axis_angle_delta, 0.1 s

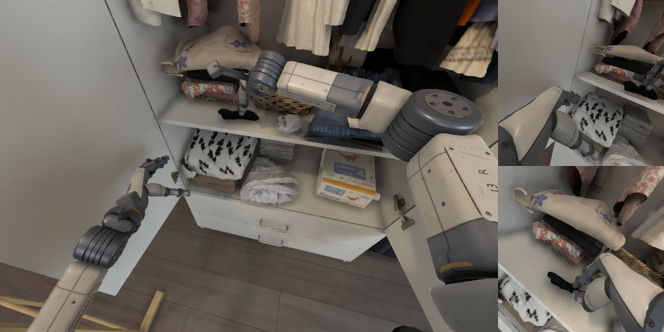R 631 -26 904, 22 20 -95, 98 -7 21, 1, tips 14 30 123, 23 45 124, 7 47 124, -10 42 57, -21 41 52. L 454 166 818, 58 -61 -53, -80 -53 -27, 96, tips 15 12 123, 21 -106 124, 4 -106 125, -13 -107 122, -28 -104 102. Camera 117 -6 1231, 65 -5 -76, -8 -100 0

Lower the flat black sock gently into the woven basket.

right position: -0.1 -0.1 -0.9; rotation: -0.99 0.14 -0.06 8.6; gripper: 1.9; thumb: 0.1 -0.1 0.1; index: 0.1 1.8 0.2; middle: -0.1 1.8 0.1; ring: 0.0 -0.1 0.8; little: 0.0 -0.2 0.6
left position: 0.0 0.0 0.0
